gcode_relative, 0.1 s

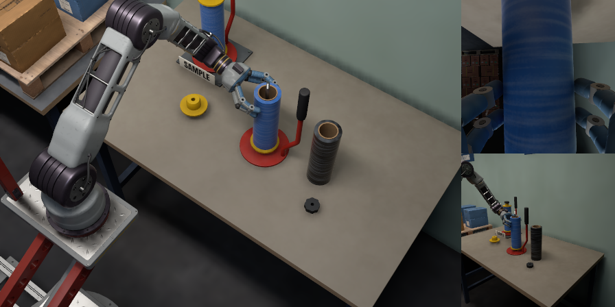R 847 -229 976, -2 -94 -34, 100 -3 1, 74, tips 18 -44 146, 18 46 147, -18 47 147, -18 -45 146. Camera -79 -814 2403, 43 33 -84, 59 -81 -2

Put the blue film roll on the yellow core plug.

G91 G1 X0.8 Y7.6 Z2.8 A0.0 B0.0 C0.0 S81.0
M100 (thumb) 0.0 -5.3 0.0
M100 (index) 0.0 3.1 -0.1
M100 (middle) 0.0 3.1 -0.1
M100 (ring) 0.0 -4.1 -0.2
